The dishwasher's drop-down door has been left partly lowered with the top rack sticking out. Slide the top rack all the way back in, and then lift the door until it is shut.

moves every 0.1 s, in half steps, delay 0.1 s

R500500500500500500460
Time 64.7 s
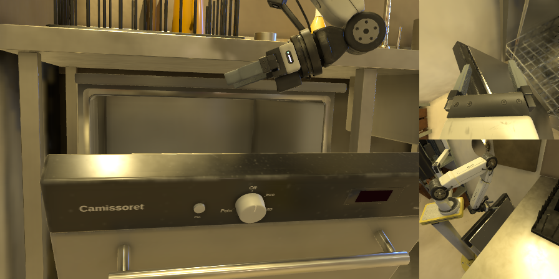C508 R509498399408536517520504598068

R497500505502500496460
R493502514503500492460
R488508526505500485466
R482518540510500478500
R477534552515498474500
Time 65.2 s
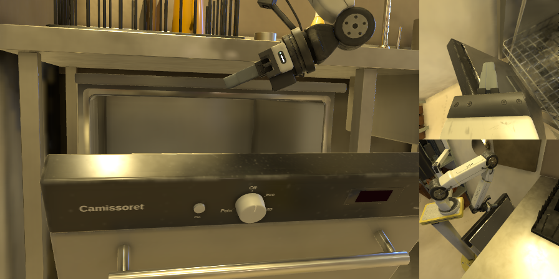C508 R507499403412543519521499598000

R472554559519498473500
R470568560520498477500
R471576558521498482500
R471582552521498484500
R473586548521498487500
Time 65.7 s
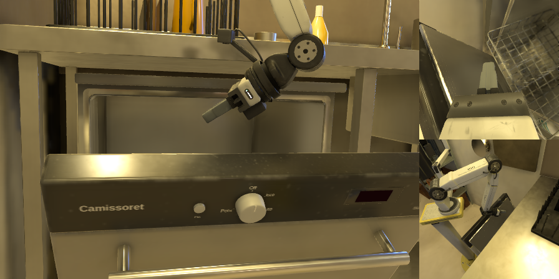C508 R498518420423557528516475596000

R476588545519498489500
R479588543518500490500
R478588538518500490500
R481588536516500488500
R485582529514502488500
